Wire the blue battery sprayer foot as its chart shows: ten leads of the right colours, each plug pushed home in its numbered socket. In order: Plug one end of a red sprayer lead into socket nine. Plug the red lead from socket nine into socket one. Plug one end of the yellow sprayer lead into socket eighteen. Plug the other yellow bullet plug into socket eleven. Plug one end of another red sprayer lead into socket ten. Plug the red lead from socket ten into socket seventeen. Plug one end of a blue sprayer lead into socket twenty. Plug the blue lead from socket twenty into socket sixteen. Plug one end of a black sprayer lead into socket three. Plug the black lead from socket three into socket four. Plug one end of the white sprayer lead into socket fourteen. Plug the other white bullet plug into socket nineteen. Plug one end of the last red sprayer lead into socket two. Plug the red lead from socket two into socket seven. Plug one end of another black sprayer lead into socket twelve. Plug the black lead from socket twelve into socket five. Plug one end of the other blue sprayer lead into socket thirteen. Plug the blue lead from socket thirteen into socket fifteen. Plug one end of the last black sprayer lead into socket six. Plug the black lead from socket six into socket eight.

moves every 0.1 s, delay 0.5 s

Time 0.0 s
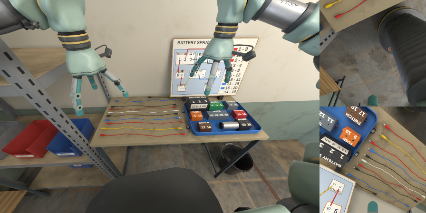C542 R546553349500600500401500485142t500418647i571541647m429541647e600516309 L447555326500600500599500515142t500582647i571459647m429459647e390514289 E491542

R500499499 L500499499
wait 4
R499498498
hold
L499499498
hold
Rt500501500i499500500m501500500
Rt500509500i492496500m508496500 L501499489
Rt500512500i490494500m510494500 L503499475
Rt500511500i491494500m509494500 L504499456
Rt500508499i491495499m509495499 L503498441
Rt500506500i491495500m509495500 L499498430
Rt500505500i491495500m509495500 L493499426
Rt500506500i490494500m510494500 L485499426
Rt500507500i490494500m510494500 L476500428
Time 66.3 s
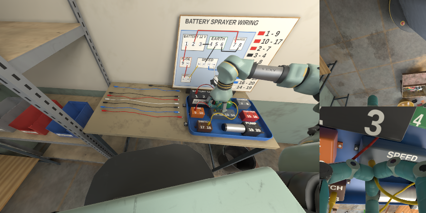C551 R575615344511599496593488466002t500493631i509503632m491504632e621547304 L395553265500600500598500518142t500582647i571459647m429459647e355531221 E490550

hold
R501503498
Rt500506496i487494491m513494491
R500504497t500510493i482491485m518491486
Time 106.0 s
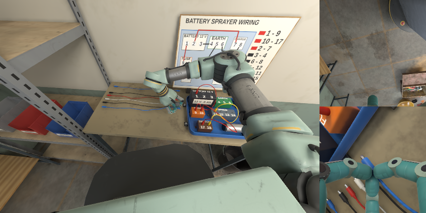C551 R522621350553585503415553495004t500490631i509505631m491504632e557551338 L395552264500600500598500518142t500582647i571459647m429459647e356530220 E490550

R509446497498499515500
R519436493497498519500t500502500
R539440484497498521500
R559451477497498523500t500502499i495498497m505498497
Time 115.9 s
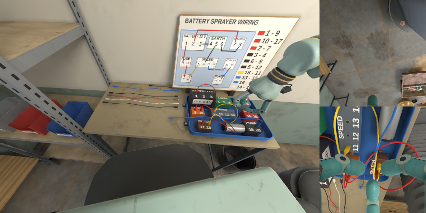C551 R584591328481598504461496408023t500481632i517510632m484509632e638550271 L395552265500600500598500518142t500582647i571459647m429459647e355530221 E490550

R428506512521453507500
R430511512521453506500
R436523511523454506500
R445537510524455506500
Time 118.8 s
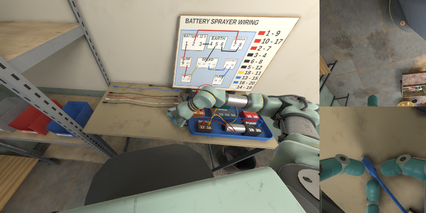C551 R517631338448585512583553481023t500481632i517510632m484509632e613576309 L395552264500600500598500518142t500582647i571459647m429459647e355530220 E490550

Rt500498500i496498500m504498500
Rm504498500
Ri496498500m504498500
Ri496498500m504498500
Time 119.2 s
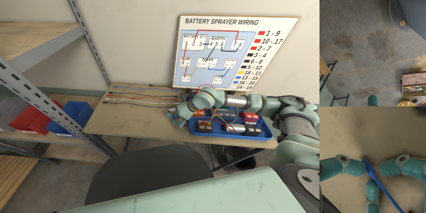C551 R516632339449585512583553481019t500482632i516509632m485509632e613577309 L395552264500600500598500518142t500582647i571459647m429459647e355530220 E490550

Rm504498500
Ri496498500m504497500
Rt500502499i498499499m502499498
Rt500505498i495498497m505497496
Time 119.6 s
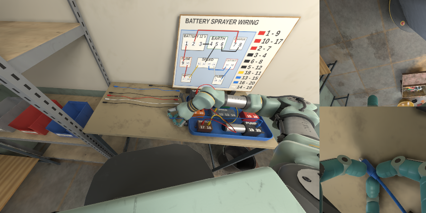C551 R517632338449585512583553481013t500482632i512507632m489506632e613577309 L395552264500600500598500518142t500582647i571459647m429459647e355530220 E490550

Rt500506498
hold
hold
hold
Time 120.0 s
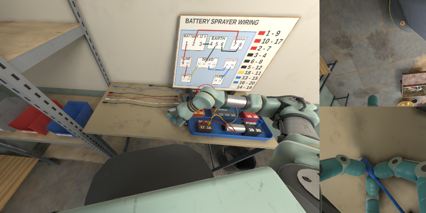C551 R517632338448585512583553481010t500481633i509505633m492504633e613577309 L395552264500600500598500518142t500582647i571459647m429459647e355530220 E490550

R501495499t500505498i494497496m506497496
R502490499m507496495
R503482499
R504477499t500505498i493496495
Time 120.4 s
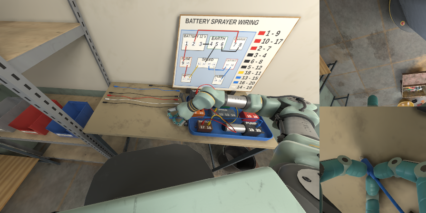C551 R516632339448585512583553481008t500483632i509505633m492504633e613577309 L395552264500600500598500518142t500582647i571459647m429459647e355530220 E490550

R504473498
R504472498e503483502
R504479498
R503487499
hold
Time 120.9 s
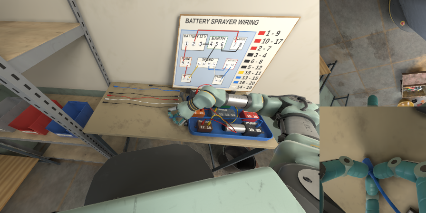C551 R517630338448585512583553481006t500485632i509505632m493503632e614576309 L395552264500600500598500518142t500582647i571459647m429459647e355530220 E490550

hold
hold
hold
hold
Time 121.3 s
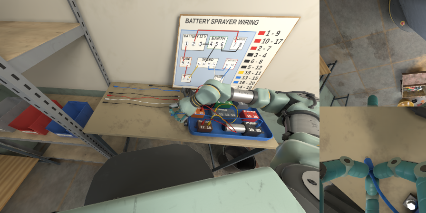C551 R518622338448585512583553481006t500486632i509505632m493503632e615571309 L395552264500600500598500518142t500582647i571459647m429459647e355530220 E490550

hold
R501499499
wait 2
R499509499
R497519500
R496525500
R496523500
R498518500
R499514499
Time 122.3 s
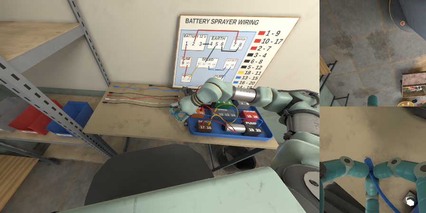C551 R518621338448585512583553481006t500486632i509505632m493503632e615570309 L395552264500600500598500518142t500582647i571459647m429459647e355530220 E490550

Rt500502498i496498497m503499497
Rt500498500i503502499m496503499
Rt500496501i507504500m491505500
Rt500495502i508504500m490505500
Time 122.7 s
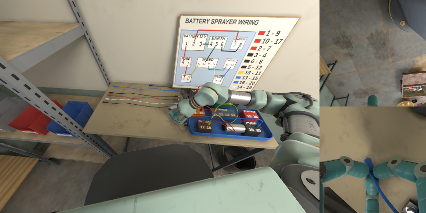C551 R517627338448585512583553481006t500486632i509505632m493503632e614573309 L395552264500600500598500518142t500582647i571459647m429459647e355530220 E490550

Rm493504501
hold
hold
R501499499
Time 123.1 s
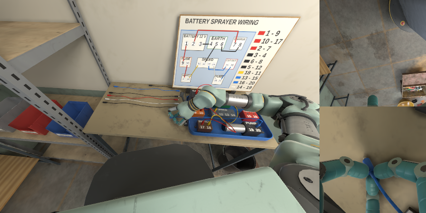C551 R517631339448585512583553481007t500485631i509505632m492505632e614575309 L395552264500600500598500518142t500582647i571459647m429459647e355530220 E490550

hold
R501498499
R506491498
R511482497
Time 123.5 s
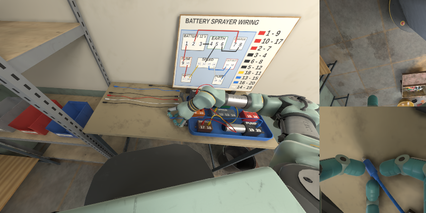C551 R517631338448585512583553481022t500481633i517509632m483509632e613576309 L395552264500600500598500518142t500582647i571459647m429459647e355530220 E490550

R517474496
R519470495
R519472494
R516476495
R510484497
R505491498
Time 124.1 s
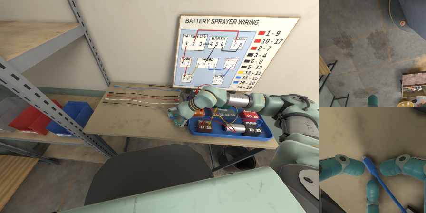C551 R518630338448585512583553481023t500480633i517509632m483510632e615574308 L395552264500600500598500518142t500582647i571459647m429459647e355530220 E490550

hold
hold
hold
R492509501500501500500
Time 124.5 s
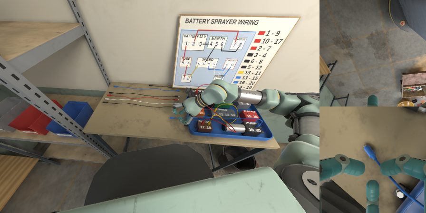C551 R524621337448585512583553481023t500480633i517509632m483510632e619569304 L395552264500600500598500518142t500582647i571459647m429459647e355530220 E490550

R485519503500503500500
R480526504
R481525504500503500500
R487520502
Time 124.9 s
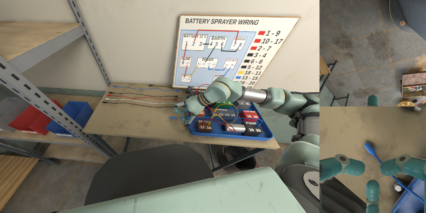C551 R525619337448585512583553481023t500480633i517509632m483510632e620568303 L395552264500600500598500518142t500582647i571459647m429459647e355530220 E490550

R492516501
R497514500
R499512500
R500509499500501500500
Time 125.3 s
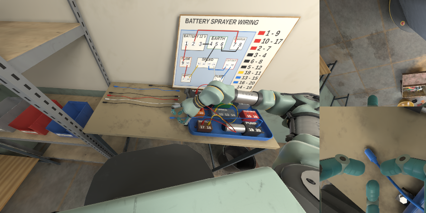C551 R520625338449585513582553479023t500480633i517509632m483510632e617571306 L395552264500600500598500518142t500582647i571459647m429459647e355530220 E490550

hold
hold
R500500499t500505500i497499501m503498501
Rt500506500i496499501m504498501
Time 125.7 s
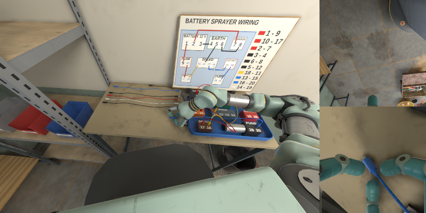C551 R518630339449585513582553478023t500480633i517509632m483510632e614575308 L395552264500600500598500518142t500582647i571459647m429459647e355530220 E490550

hold
Rt500498500i495498500m505498500
Rt500497500i495498500m505498500
Ri495498500m505498500
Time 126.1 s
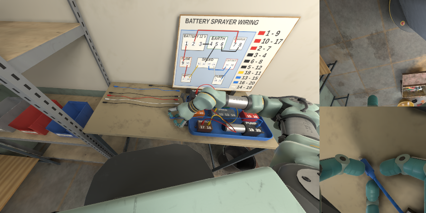C551 R518632339449585514582553477022t500481633i517509632m483509632e614576308 L395552264500600500598500518142t500582647i571459647m429459647e355530220 E490550

Ri495498500m505497500
Ri499500500m501500500
Rt500503498i496499497m504498497
Rt500505498i494498496m505497496
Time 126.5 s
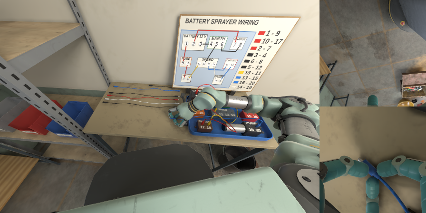C551 R518632339449585514582553477013t500484633i512507633m488507633e614577308 L395552264500600500598500518142t500582647i571459647m429459647e355530220 E490550

hold
hold
hold
R501495499
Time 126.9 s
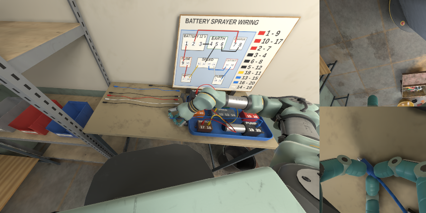C551 R517632339449585514582553477010t500483633i510505633m491505634e614577308 L395552264500600500598500518142t500582647i571459647m429459647e355530220 E490550

R501490499
R502482499t500503499m506498496
R503476499t500503499i494497496m507497496
R505472498t500503499i493497495m508497495e505483501
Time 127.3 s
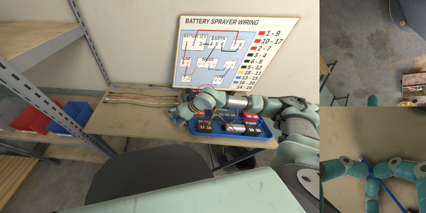C551 R517632339449585514582553477007t500485631i509505633m491504633e614577308 L395552264500600500598500518142t500582647i571459647m429459647e355530220 E490550

R505472498t500503499
R505479498
Ri492496495
hold
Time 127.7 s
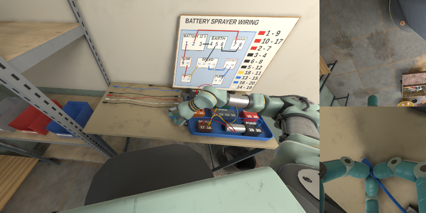C551 R517630338449585514582553477006t500486631i509505633m491504633e614576308 L395552264500600500598500518142t500582647i571459647m429459647e355530220 E490550

hold
hold
R500484499496506501500
R502469499490513501500
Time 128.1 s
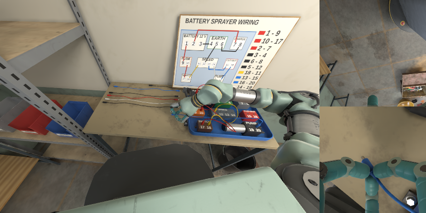C551 R519621338449585514582553477006t500487631i509504633m491504633e616571308 L395552264500600500598500518142t500582647i571459647m429459647e355530220 E490550

R507449500484521502500
R517439500479527502500
R533436500476531502500
R549440499473534501500
